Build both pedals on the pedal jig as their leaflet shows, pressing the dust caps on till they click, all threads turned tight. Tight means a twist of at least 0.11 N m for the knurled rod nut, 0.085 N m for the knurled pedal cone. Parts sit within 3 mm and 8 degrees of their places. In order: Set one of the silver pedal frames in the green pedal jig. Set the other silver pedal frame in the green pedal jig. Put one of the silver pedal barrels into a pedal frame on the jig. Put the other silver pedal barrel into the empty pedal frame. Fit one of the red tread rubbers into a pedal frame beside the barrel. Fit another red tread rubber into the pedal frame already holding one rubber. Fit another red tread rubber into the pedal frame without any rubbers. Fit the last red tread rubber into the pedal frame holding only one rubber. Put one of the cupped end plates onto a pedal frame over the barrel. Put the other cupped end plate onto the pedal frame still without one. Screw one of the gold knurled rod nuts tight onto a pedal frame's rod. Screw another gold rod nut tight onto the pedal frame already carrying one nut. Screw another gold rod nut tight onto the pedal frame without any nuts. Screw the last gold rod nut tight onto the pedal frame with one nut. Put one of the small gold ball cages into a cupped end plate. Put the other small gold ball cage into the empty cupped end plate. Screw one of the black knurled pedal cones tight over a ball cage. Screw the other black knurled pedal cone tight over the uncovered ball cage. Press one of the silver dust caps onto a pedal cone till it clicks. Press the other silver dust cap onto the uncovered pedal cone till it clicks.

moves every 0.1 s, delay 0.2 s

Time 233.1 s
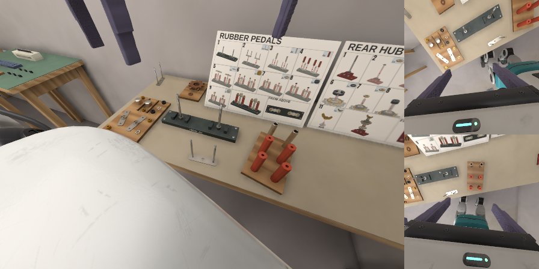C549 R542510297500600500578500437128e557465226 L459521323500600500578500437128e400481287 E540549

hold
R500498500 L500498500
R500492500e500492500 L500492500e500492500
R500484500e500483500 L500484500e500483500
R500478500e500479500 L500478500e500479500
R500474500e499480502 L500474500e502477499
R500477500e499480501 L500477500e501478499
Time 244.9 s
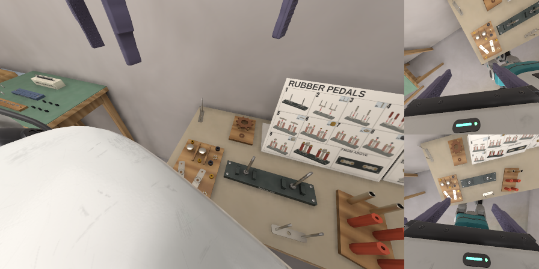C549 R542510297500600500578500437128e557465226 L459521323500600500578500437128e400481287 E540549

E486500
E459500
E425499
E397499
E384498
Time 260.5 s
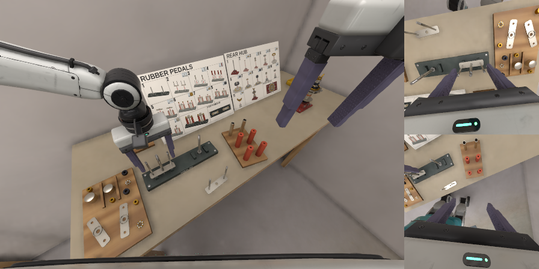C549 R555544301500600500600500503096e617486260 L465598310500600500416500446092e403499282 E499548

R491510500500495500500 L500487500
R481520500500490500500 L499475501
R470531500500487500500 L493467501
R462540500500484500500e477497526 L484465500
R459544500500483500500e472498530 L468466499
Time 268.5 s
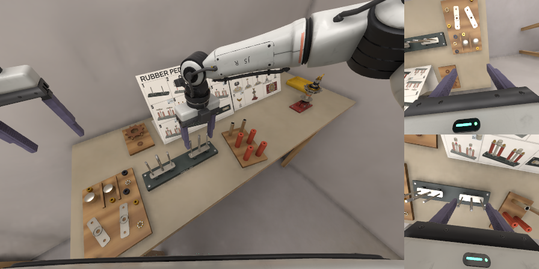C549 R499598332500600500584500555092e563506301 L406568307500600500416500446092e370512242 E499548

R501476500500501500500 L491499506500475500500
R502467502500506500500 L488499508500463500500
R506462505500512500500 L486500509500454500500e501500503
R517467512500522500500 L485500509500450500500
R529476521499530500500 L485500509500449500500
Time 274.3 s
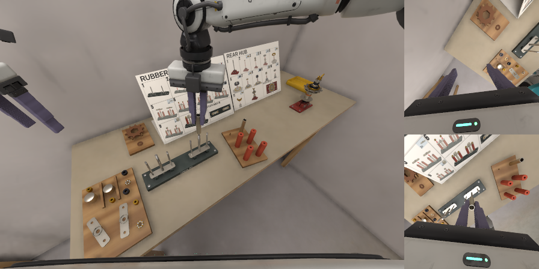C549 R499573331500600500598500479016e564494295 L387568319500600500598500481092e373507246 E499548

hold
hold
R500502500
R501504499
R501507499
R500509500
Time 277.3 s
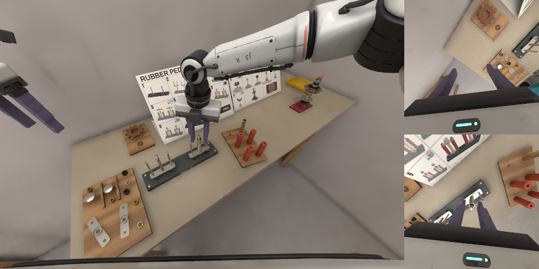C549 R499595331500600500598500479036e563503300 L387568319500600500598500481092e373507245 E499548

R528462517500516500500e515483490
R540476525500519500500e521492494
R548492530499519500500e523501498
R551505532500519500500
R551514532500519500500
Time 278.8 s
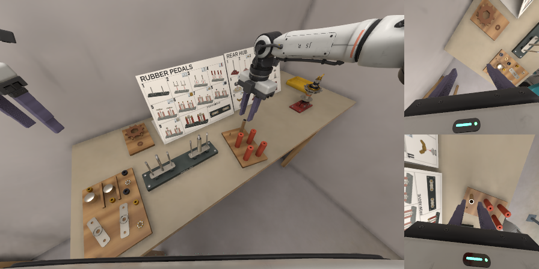C549 R549595364500600500554500416036e585511299 L387568319500600500598500481092e373507245 E499548

hold
R500504500
R500509501
R500520501
R500528500
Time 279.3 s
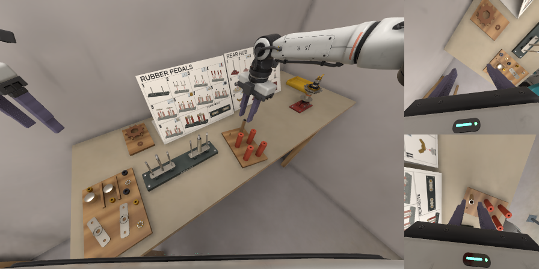C549 R549597363500600500554500416036e585511299 L387568319500600500598500481092e373507246 E499548

R500523500e503517503
R500512500
hold
hold
hold
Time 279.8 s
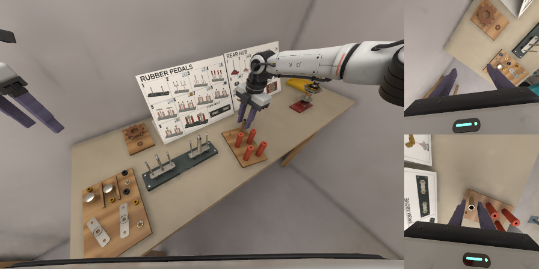C549 R549607363500600500554500416036e586518301 L387568319500600500598500481092e373507245 E499548

hold
R500500500500500500464
hold
hold
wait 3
R500498500
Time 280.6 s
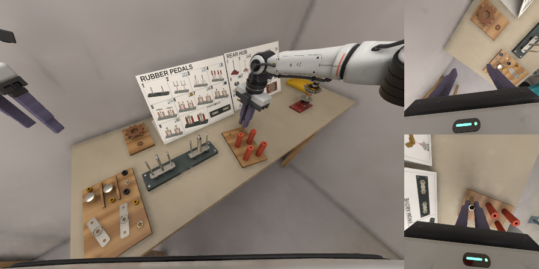C549 R549606364500600500554500416016e586518301 L387568319500600500598500481092e373507246 E499548

R500491500
R499482500
R497474498500499500500
R492469494499497500500
R480465487499493500500
R467465480500489500500
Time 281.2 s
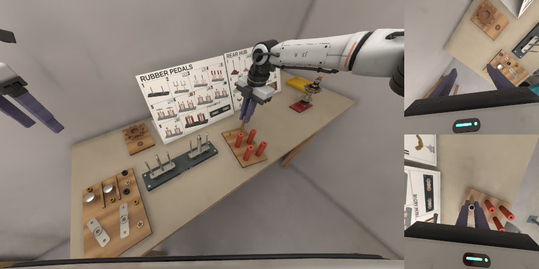C549 R548597363500600500555501417016e586515300 L387568319500600500598500481092e373507246 E499548

R459469475500488499500
R456474472500488500500
R454479470499488500500e482482497
R454482470499488500500
R452484470500488500500
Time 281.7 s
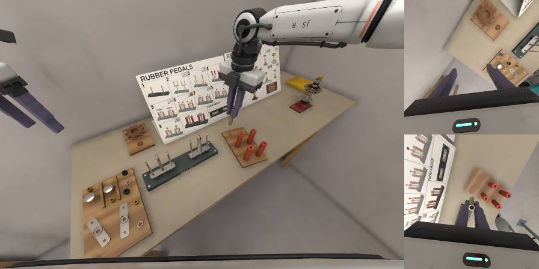C549 R528580350500600501571500430016e582504298 L387568319500600500598500481092e373507246 E499548

R452486470500488501500
R451488469499487501500
R451489469499487500500e468492498
R451491469500488500500e466492496
R451492469500488501500e465495496
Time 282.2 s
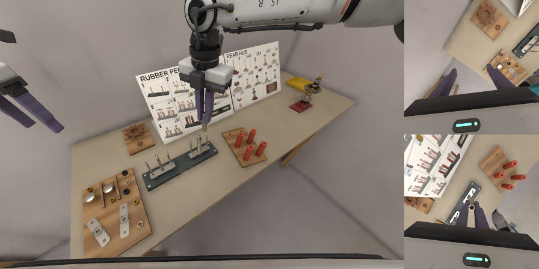C549 R501572332500600500586500449016e568497297 L387568319499600500598500481092e373507246 E499548

R451494470500488501500e463498495
R452496471500488500500e462501494
R457500473500488500500e465503494
R465503478500490501500e472504495
R477507486500494501500e483505497
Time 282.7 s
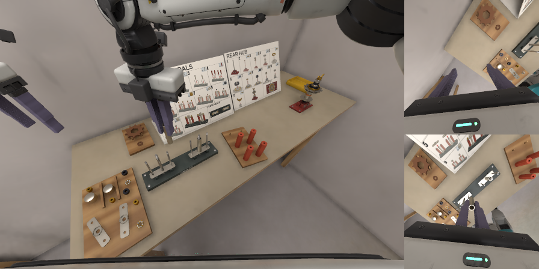C549 R474569315501600500596499471016e548495294 L387567319500600500598500481092e373507246 E499548

R489510493e491505500
R496508498e497504501
R500504500e500502501
R500502500e501500500
R500501500
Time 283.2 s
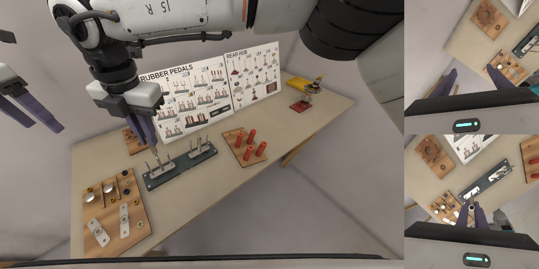C549 R465573310500600500598500478016e538498292 L387568319500600500598500481092e373507245 E499548

R500501500500499500500
hold
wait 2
R500501499
R500504498499500500500
R500506499
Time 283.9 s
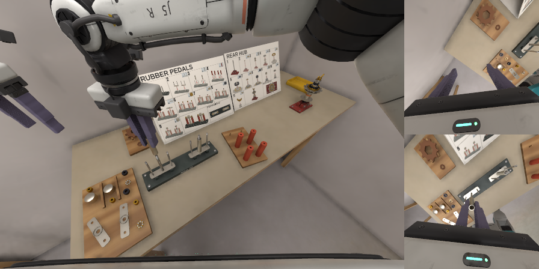C549 R465574310500600500598500479016e538498293 L387568319500600500598500481092e373507246 E499548

R499508500
R500513500
R500517500
R500521500
R500524500
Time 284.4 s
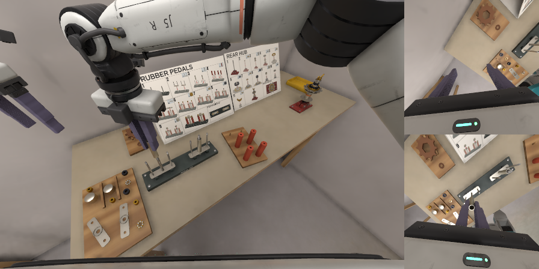C549 R465578309500600499598500479016e538500294 L387568319500600500598500481092e373507246 E499548

R500524500
R500525500
R500525500
R500524500
R500519500e497506501
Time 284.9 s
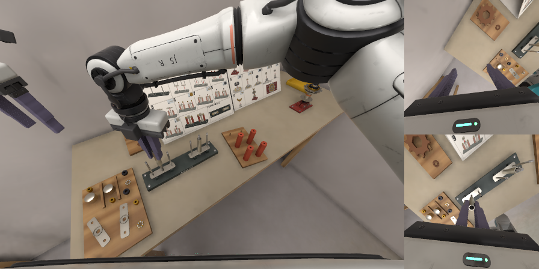C549 R465591309500600499598500479016e537506296 L387568319500600500598500481092e373507246 E499548

R500514500
R500509500
R500505500
R500502500
hold
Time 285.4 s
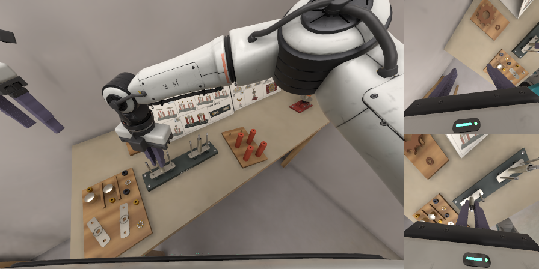C549 R465601309500600499598500479016e536510297 L387568319500600500598500481092e373507246 E499548

hold
R500501500500500500526
hold
hold
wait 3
R500493500
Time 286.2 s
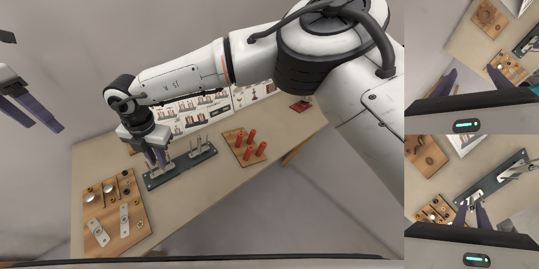C549 R465601309500600500598500479036e536510297 L387568319500600500598500481092e373507246 E499548

R500482500
R501471500
R503462501500501500500
R512459502500503500500
R526459505500505500500
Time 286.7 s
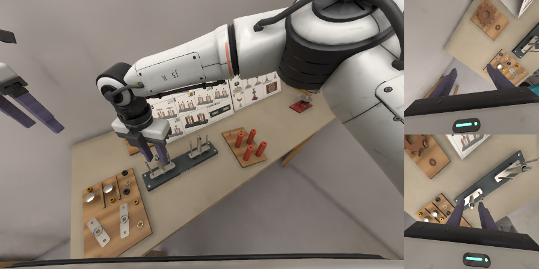C549 R465594309500600500598500479042e537507296 L387568319500600500598500481092e373507246 E499548

R540467508500507500500e539476498
R551479510500507500500e547480498
R556490511499507500500
R558498511499507499500
R558505511499507499500
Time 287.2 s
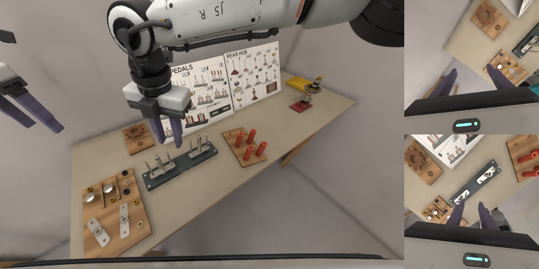C549 R482575313499600501595501470042e555494295 L387568319500600500598500481092e373507246 E499548

R558509511500507499500e548501493
R558513512500508499500e546503491
R556515511500508499500e544507490
R555518511500507499500e541510489
R555520511500507499500e539512488
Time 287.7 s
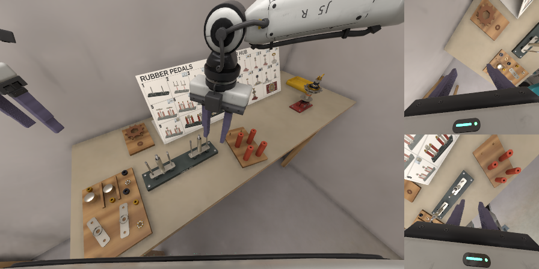C549 R515578320499600500590501456042e584494292 L387568319500600500598500481092e373507246 E499548

R550522509499507500500e534513488
R542523508500506500500
R529521506500504499500
R515518503500502499500
R505513502
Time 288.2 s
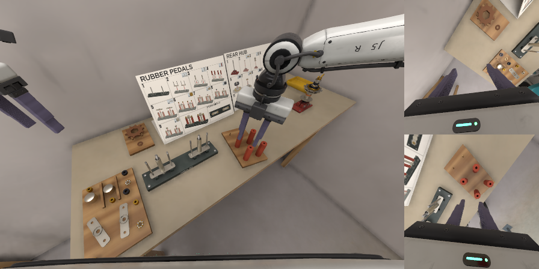C549 R543589325499600500583501445042e604501286 L387568319500600500598500481092e373507245 E499548

R501507501
R500503500
hold
hold
hold
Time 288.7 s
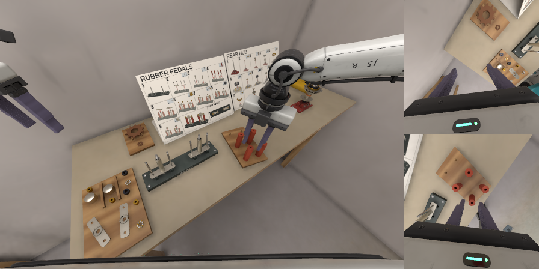C549 R547595326500600500582500443042e606505286 L387568319500600500598500481092e373507246 E499548

R500503499500493500500
R500508498500487500500
R500514498500491500500
R501518500500497500500
R501520500
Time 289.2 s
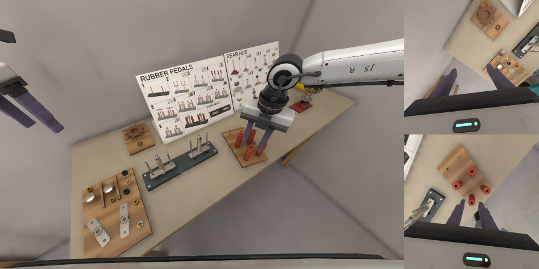C549 R547598326500600500588500453042e607506287 L387568319500600500598500481092e373507246 E499548

R500519500
R500515500
R500509500e497500502
R500504500
hold
